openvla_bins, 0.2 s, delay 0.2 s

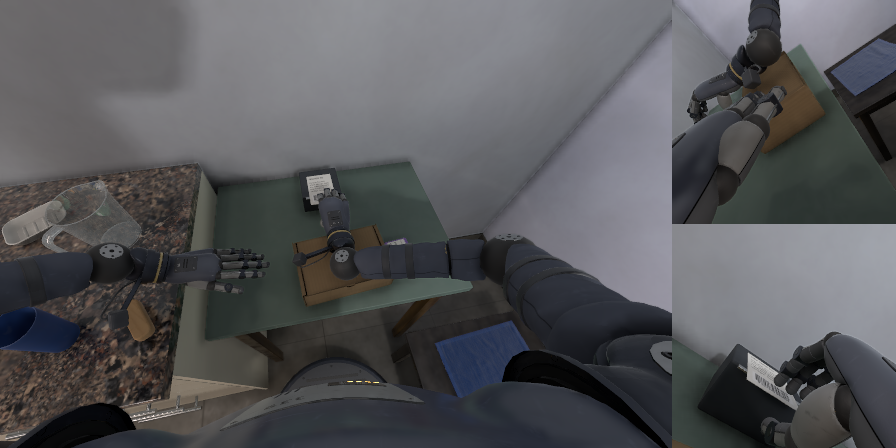R -33 -47 741, -14 -18 97, -13 -97 -20, 32, tips 15 23 124, 21 71 126, 4 70 125, -12 71 122, -27 73 109. L -249 147 597, 26 53 81, -93 35 8, 30, tips 57 -104 75, 27 -144 97, 4 -154 102, -18 -145 98, -39 -119 90. Base. Head -6 56. Camera 670, 0 -56 -83

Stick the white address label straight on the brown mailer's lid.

126 118 134 128 128 128 62 128 132 128 128 123 128 128 124 128 128 123 128 128 124 128 128 128 128 128 128 128 80 128 128 128 128 128 128 128 128 128 128 128 128 128 128 128 128 128 128 128 128
